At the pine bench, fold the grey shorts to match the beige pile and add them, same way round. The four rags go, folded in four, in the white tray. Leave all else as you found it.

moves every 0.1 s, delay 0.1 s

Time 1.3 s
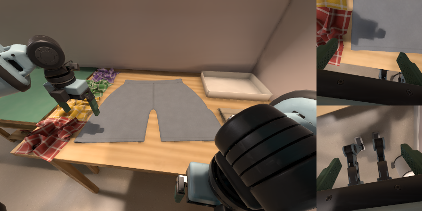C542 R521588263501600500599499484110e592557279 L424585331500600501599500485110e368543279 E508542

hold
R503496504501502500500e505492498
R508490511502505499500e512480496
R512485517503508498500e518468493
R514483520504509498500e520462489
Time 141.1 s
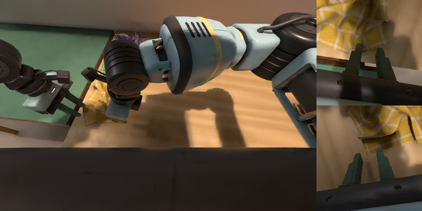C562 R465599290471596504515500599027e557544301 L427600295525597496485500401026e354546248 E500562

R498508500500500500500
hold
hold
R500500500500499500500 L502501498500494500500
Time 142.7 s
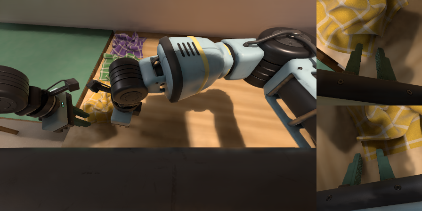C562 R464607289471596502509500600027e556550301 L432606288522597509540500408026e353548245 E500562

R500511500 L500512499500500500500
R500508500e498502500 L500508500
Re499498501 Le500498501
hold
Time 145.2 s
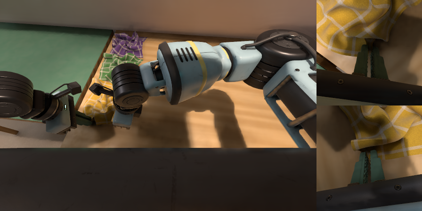C562 R464610289470595503509500600007e556550301 L432608288522597511540501408008e353548245 E500562

hold
hold
hold
R500501501500500500495 L500497500
L500493501500500500514
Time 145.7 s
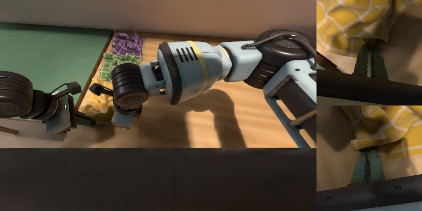C562 R464609289470595503509500600007e556550300 L432608288522597511540502409007e353548244 E500562

R500501500 L500494503500502500500
L500497506499504500522
L501498507499504500500
L501499506499504499500
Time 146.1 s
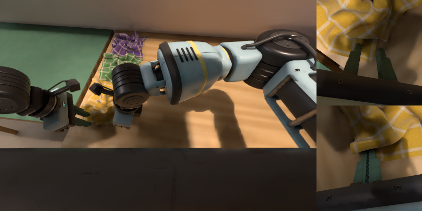C562 R464609289470595503509500600002e556550301 L432606290523597510537501407035e354547246 E500562

L500503504
L500508501
L500510500
L500509500
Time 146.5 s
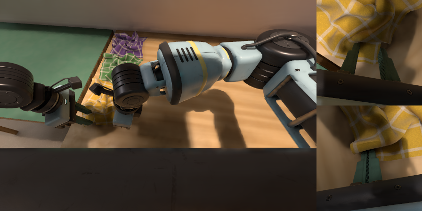C562 R464609289470595503509500600002e556550301 L432607291524597508534500406035e354548247 E500562

L500507500
L500507500499500501492
hold
L500507500499500500500
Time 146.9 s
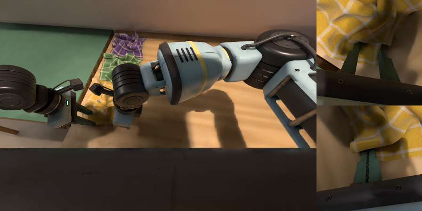C562 R464610289470595503509500600002e556551301 L432608292523597509534501406028e354548247 E500562

hold
L500507499499500500494
hold
L500507499499500500493
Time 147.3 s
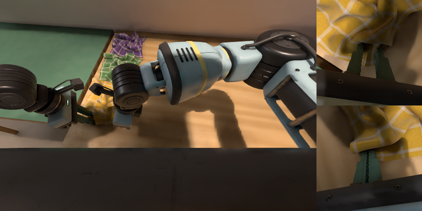C562 R464610289470595503509500600002e556550301 L432608292523597509534501406022e354548247 E500562

hold
L500507499499500500494
hold
L500507499499500500496
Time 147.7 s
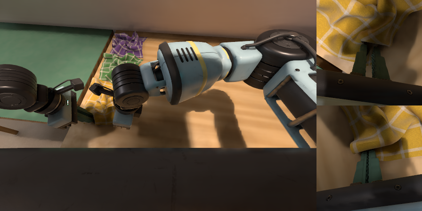C562 R464610289470595503509500600002e556550301 L432608292523597509534501406011e354548247 E500562

hold
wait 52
R500500500 L499505499
R502490500 L498494500
R504478500 L497482500
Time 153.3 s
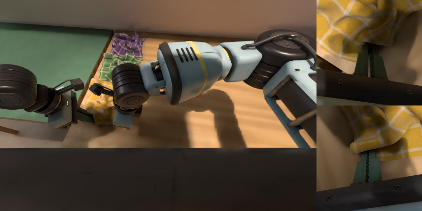C562 R464609289470595503509500600002e556550301 L432608291523597509534500406006e354548247 E500562

R505472499 L497473500500500500495
R506474498 L498473500
R504484499 L499484500
L499495500
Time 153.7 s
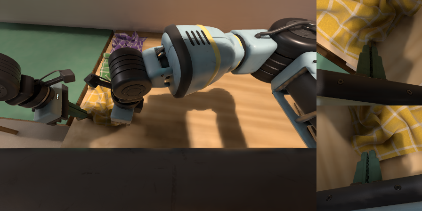C562 R466599288470595503509500600002e558545301 L431598291523597508534500406002e353546246 E500562

hold
hold
hold
hold
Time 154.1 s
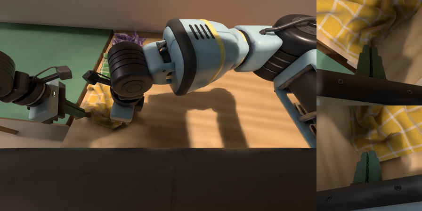C562 R466598288470595503509500600002e559544301 L431597291523597508534500406002e353545246 E500562

hold
hold
R511488499 L508487500500503499500
R523476498500500501500 L515473499501507498500
R529471499e531482498 L518468498501509498500e505489514
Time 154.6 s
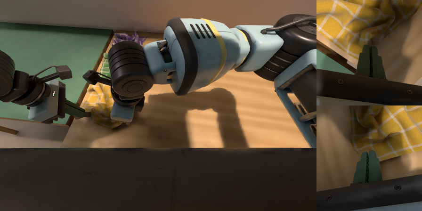C562 R468596288470595503509500600002e561543301 L432595291524597508533500406002e354545247 E500562

R529473500500500501500 L518469498500509498500
R528472501 L518470499500509498500
R527472501 L518470500500508498500
R528472501500500501500 L519470501500507498500
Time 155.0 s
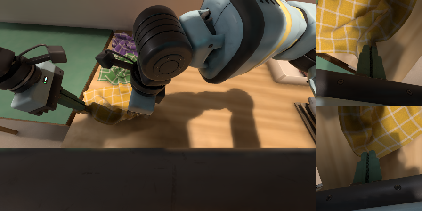C562 R480583288468595503509500600002e574537299 L440581291527596506520500402002e357540254 E500562

R528473502 L520471501500505498500
R529473503 L521472502500504499500
R529473504500499500500e529487488 L521472504500504499500
R528474505 L521472505500504499500
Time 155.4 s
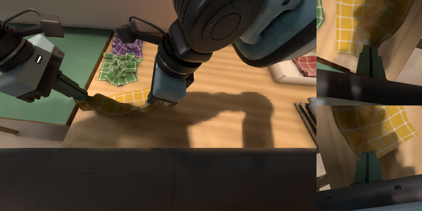C562 R494570289467594503509500600002e589530294 L449567291530595503511500401002e364534266 E500562

R528474507500499501500 L520472506500503499500
R527473508 L519472508500503499500
R525471510500498500500 L518471510501504498500
R523471512500498500500 L517472512e519483515
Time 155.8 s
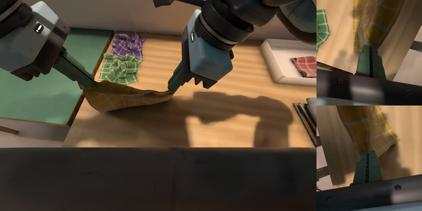C562 R506559293466594503508500600002e599528289 L458555294532595501506500400002e372529275 E500562

R521471514e513491489 L516473514500503499500e518483514
R520471516500499500500e510489491 L515473517
R519471519500498500500e507490493 L515474519500503499500
R518472521500498500500 L514476521
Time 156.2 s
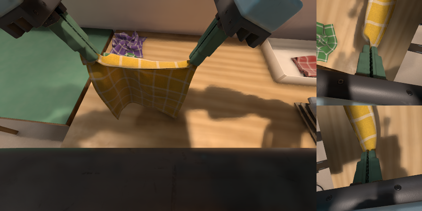C562 R515546299466594502506500600002e604523285 L465542301533594500502500400002e381522281 E500562

R517473522 L513477523500502500500
R515473524500499500500 L511476524501502500500
R512474523500498500500 L510479523501502499500
R507484514 L506488515
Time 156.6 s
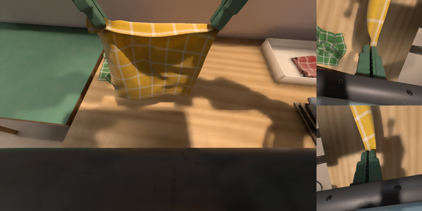C562 R522534309465594501503501600002e603520284 L470532310534594499498499400002e390517286 E500562

R502495505 L502496505
hold
hold
hold
